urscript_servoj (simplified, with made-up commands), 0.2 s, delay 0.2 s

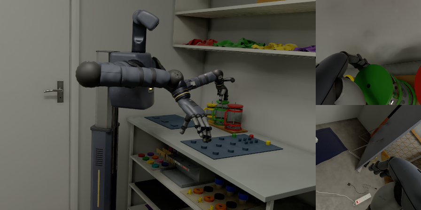R joints 68 101 -68 133 -120 72 -111, 399 -440 240, 0 0 -100, 87 -50 0, 96, tips 15 -12 123, 21 106 124, 4 106 125, -13 107 122, -28 104 102. L joints 29 58 7 66 20 -82 41, 481 743 180, -1 1 -100, -34 -94 -1, 85, tips 14 3 124, 24 -97 125, 6 -98 125, -10 -43 56, -22 -42 51. Torso joints 721. Base. Camera 496 -1617 565, -20 96 -19, 98 21 5
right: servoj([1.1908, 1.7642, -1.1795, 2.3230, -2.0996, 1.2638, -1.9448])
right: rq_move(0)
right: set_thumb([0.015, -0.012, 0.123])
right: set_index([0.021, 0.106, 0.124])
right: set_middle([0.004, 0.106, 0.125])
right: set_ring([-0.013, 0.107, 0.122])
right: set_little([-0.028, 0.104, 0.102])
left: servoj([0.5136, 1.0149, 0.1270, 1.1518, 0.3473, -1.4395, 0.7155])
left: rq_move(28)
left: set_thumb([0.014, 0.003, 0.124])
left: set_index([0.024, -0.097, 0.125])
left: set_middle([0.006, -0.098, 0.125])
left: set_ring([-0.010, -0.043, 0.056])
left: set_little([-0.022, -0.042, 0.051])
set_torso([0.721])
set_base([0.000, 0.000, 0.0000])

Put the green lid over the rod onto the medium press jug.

left: servoj([0.4896, 1.0098, 0.1335, 1.1578, 0.3410, -1.4233, 0.7260])
left: rq_move(66)
left: set_thumb([0.015, -0.011, 0.126])
left: set_index([0.023, -0.089, 0.126])
left: set_middle([0.006, -0.090, 0.126])
left: set_ring([-0.010, -0.044, 0.055])
set_base([0.000, 0.000, 0.0002])
